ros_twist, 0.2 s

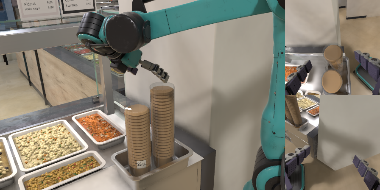R 522 -54 1287, 36 68 -64, 91 -41 8, 116. L 312 502 1266, 65 -40 -65, -53 -85 0, 116. Camera -462 355 1523, 90 21 -38, 20 -98 -5

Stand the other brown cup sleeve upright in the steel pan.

right_twist: {linear: {x: 0.000, y: 0.000, z: 0.000}, angular: {x: 0.00, y: 0.00, z: 0.00}}
right_gripper: {position: 0.116}
left_twist: {linear: {x: -0.015, y: 0.005, z: 0.048}, angular: {x: 0.00, y: 0.00, z: 0.00}}
left_gripper: {position: 0.116}
